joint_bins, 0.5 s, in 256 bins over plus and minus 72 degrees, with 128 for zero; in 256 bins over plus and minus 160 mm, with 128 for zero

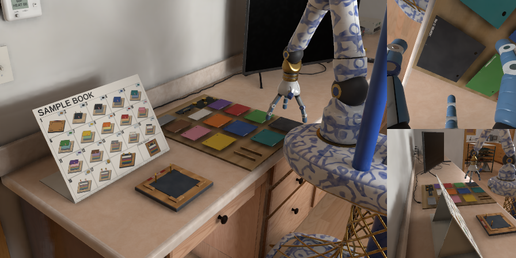R joints 32 16 7 138 -4 26 -23, 332 -132 826, 0 0 -100, 100 1 0, 142, tips 0 -82 146, 71 41 147, -71 41 147. Torso joints 478. Base. Camera -312 1235 1492, 57 -69 -45, -77 -64 1

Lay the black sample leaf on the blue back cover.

127 132 127 129 127 123 129 254 128 128 128 128 128 128 128 128 128 128 128 128 128
